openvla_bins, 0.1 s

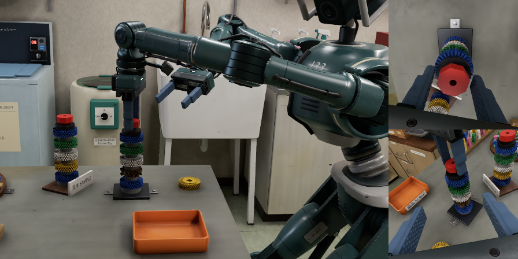R -57 -77 1320, -56 59 -59, -80 -20 56, 77. L -152 -20 1221, -4 95 31, -12 31 -94, 49. Base. Camera 520, 4 -96 -28

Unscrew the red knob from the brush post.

128 128 128 128 128 128 178 128 128 128 128 123 127 114 128 128 128
